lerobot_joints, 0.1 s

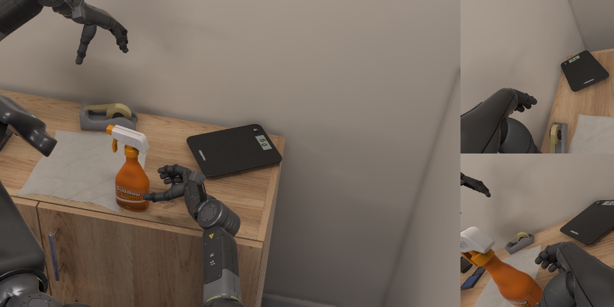R joints 81 30 -71 94 -58 38 -155, 492 91 890, -56 75 -34, 80 60 0, 72, tips 15 3 124, 21 90 125, 4 90 125, -12 91 122, -27 92 108. L joints 132 66 -76 96 88 -98 29, 503 371 1087, 0 0 -100, -100 0 0, 96, tips 15 12 123, 21 -106 124, 4 -106 125, -13 -107 122, -28 -104 102. Torso joints 145. Camera -88 -942 1990, 46 61 -64, 82 -56 6
{"right_j1.pos": 81.1, "right_j2.pos": 30.0, "right_j3.pos": -71.2, "right_j4.pos": 93.5, "right_j5.pos": -58.2, "right_j6.pos": 37.5, "right_j7.pos": -155.0, "right_grip.pos": 75, "right_thumb_x.pos": 15.0, "right_thumb_y.pos": 3.1, "right_thumb_z.pos": 124.4, "right_index_x.pos": 21.0, "right_index_y.pos": 90.3, "right_index_z.pos": 125.2, "right_middle_x.pos": 4.0, "right_middle_y.pos": 90.4, "right_middle_z.pos": 125.3, "right_ring_x.pos": -12.5, "right_ring_y.pos": 90.6, "right_ring_z.pos": 121.7, "right_little_x.pos": -27.2, "right_little_y.pos": 92.4, "right_little_z.pos": 107.8, "left_j1.pos": 132.5, "left_j2.pos": 65.9, "left_j3.pos": -75.8, "left_j4.pos": 95.6, "left_j5.pos": 87.7, "left_j6.pos": -97.7, "left_j7.pos": 29.3, "left_grip.pos": 100, "left_thumb_x.pos": 15.0, "left_thumb_y.pos": 12.0, "left_thumb_z.pos": 123.1, "left_index_x.pos": 21.1, "left_index_y.pos": -105.7, "left_index_z.pos": 124.2, "left_middle_x.pos": 4.0, "left_middle_y.pos": -106.2, "left_middle_z.pos": 125.3, "left_ring_x.pos": -12.5, "left_ring_y.pos": -106.9, "left_ring_z.pos": 121.5, "left_little_x.pos": -28.1, "left_little_y.pos": -104.4, "left_little_z.pos": 102.2, "t1.pos": 144.7}

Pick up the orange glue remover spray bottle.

{"right_j1.pos": 81.5, "right_j2.pos": 28.2, "right_j3.pos": -75.1, "right_j4.pos": 96.7, "right_j5.pos": -62.9, "right_j6.pos": 31.6, "right_j7.pos": -149.7, "right_grip.pos": 75, "right_thumb_x.pos": 15.2, "right_thumb_y.pos": 3.0, "right_thumb_z.pos": 124.4, "right_index_x.pos": 21.0, "right_index_y.pos": 90.4, "right_index_z.pos": 125.2, "right_middle_x.pos": 4.0, "right_middle_y.pos": 91.0, "right_middle_z.pos": 125.3, "right_ring_x.pos": -12.5, "right_ring_y.pos": 90.5, "right_ring_z.pos": 121.7, "right_little_x.pos": -27.1, "right_little_y.pos": 92.4, "right_little_z.pos": 107.9, "left_j1.pos": 132.4, "left_j2.pos": 65.9, "left_j3.pos": -75.8, "left_j4.pos": 95.6, "left_j5.pos": 87.7, "left_j6.pos": -97.7, "left_j7.pos": 29.3, "left_grip.pos": 100, "left_thumb_x.pos": 15.0, "left_thumb_y.pos": 12.0, "left_thumb_z.pos": 123.1, "left_index_x.pos": 21.1, "left_index_y.pos": -105.7, "left_index_z.pos": 124.2, "left_middle_x.pos": 4.0, "left_middle_y.pos": -106.2, "left_middle_z.pos": 125.3, "left_ring_x.pos": -12.5, "left_ring_y.pos": -106.9, "left_ring_z.pos": 121.5, "left_little_x.pos": -28.1, "left_little_y.pos": -104.4, "left_little_z.pos": 102.2, "t1.pos": 144.6}
